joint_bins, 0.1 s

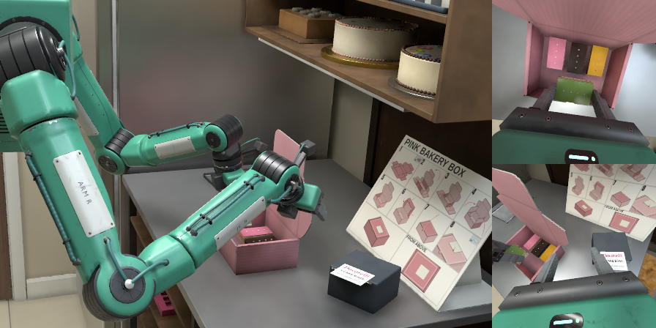R joints 21 30 -25 107 50 -62 -16, 628 -143 201, 53 56 -64, 74 -67 2, 66. L joints 25 12 -44 105 17 -106 54, 525 62 111, 21 2 -98, 12 -99 0, 70. Torso joints 836. Base. Camera 175 -1440 794, 22 91 -34, 97 -22 5

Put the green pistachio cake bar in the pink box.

128 128 128 128 128 128 128 153 125 129 127 123 126 136 127 160 128 128 128 128
